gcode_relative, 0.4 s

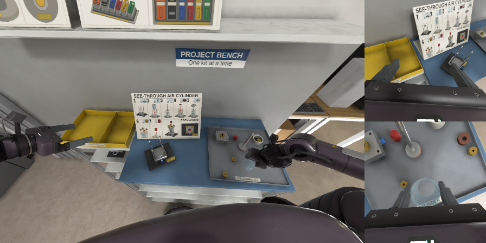R 310 -419 112, 31 -21 -93, -57 -82 0, 56. L 476 330 310, 61 -54 -57, -67 -75 0, 110. Base. Camera 128 -15 703, 64 -12 -76, -19 -98 0

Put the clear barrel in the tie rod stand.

T1 G91 G1 X48.2 Y46.0 Z35.3 A-0.3 B0.0 C5.6 S46.2
T2 G91 G1 X0.4 Y0.0 Z-0.2
